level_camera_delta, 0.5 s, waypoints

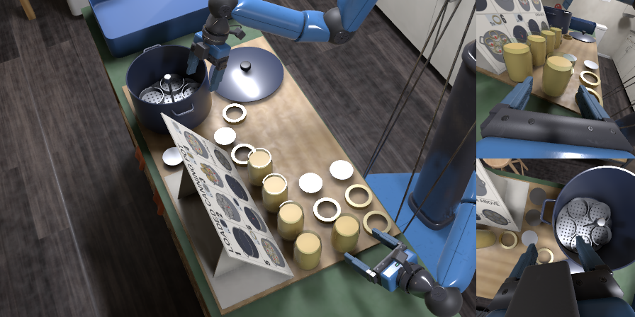R -170 1106 1045, -33 91 -25, -72 -7 69, 78. L 222 1213 573, -61 33 72, 76 0 65, 86. Base. Camera 1288, -5 82 57, 100 6 0

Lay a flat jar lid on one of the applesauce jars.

R647525381521459488500 L496507508500501501500 B500500500
